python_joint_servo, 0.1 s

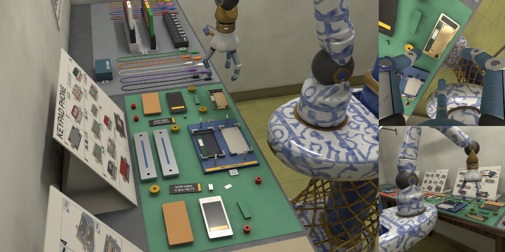R joints 3 11 -48 126 11 47 127, 292 -247 120, -1 0 -100, -100 7 1, 77, tips 0 -47 147, 40 23 147, -40 23 146. Torso joints 503. Base. Camera 662 822 768, -18 -77 -62, -97 23 -1
arm.servo_j([0.045, 0.199, -0.833, 2.200, 0.191, 0.823, 2.215])
arm.gripper.move(0.077)
arm.move_thumb(0.000, -0.047, 0.147)
arm.move_index(0.040, 0.023, 0.147)
arm.move_middle(-0.040, 0.023, 0.146)
torso.move(0.503)
base.move(0.000, 0.000, 0.000)

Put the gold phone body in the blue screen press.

arm.servo_j([0.134, 0.316, -0.777, 2.234, 0.330, 0.712, 2.082])
arm.gripper.move(0.086)
arm.move_thumb(0.000, -0.051, 0.147)
arm.move_index(0.044, 0.025, 0.147)
arm.move_middle(-0.044, 0.025, 0.146)
